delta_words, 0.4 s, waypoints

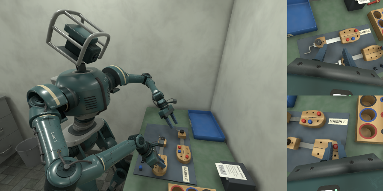R 95 603 512, 62 78 10, 16 1 -99, 17. L 196 541 762, 49 79 -37, -62 1 -79, 50. Base. Camera 678, 0 40 92, 100 0 0

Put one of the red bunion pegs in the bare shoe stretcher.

R down 6 tipaway 0 close 17 L right 0 tipaway 0 B500500500
